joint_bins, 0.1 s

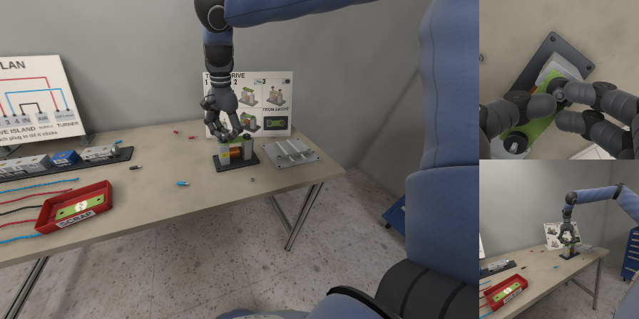R joints 131 30 -110 118 -76 32 138, 634 -93 120, 0 0 -100, 80 61 0, 2, tips 0 -14 159, 15 13 161, -15 7 158. Torso joints 457. Base. Head -14 40. Camera 138 -25 433, 74 -18 -65, -24 -97 0

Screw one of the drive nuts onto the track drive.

127 129 129 129 127 127 164 0 128 128 128 128 128 128 128 128 128 129 128 128 128 128 128
